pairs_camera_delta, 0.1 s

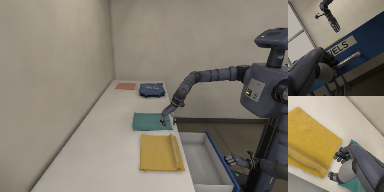R 168 184 1051, 21 91 36, -98 18 11, 40, tips 15 19 124, 21 74 125, 4 74 125, -12 74 122, -27 77 109. L 520 439 1052, -77 51 39, 62 75 25, 0, tips 16 -43 122, 22 -53 124, 4 -47 122, -12 -48 120, -28 -57 109. Base. Camera 1487, 0 -93 -38

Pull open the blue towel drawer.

R: position x=+1 y=-1 z=+0 rotation rx=+0.0 ry=+0.0 rz=+0.1 grip=+1 thumb thumb_x=+0 thumb_y=+0 thumb_z=+0 index index_x=+0 index_y=+0 index_z=+0 middle middle_x=+0 middle_y=+0 middle_z=+0 ring ring_x=+0 ring_y=+0 ring_z=+0 little little_x=+0 little_y=+0 little_z=+0 | L: position x=+9 y=-5 z=+0 rotation rx=+0.3 ry=-0.2 rz=+0.2 thumb thumb_x=+6 thumb_y=-35 thumb_z=-22 index index_x=-2 index_y=+19 index_z=-10 middle middle_x=+1 middle_y=+4 middle_z=-3 ring ring_x=+0 ring_y=+2 ring_z=-1 little little_x=+1 little_y=+3 little_z=-1 | base forward=+0 left=+0 turn_left=+0.0
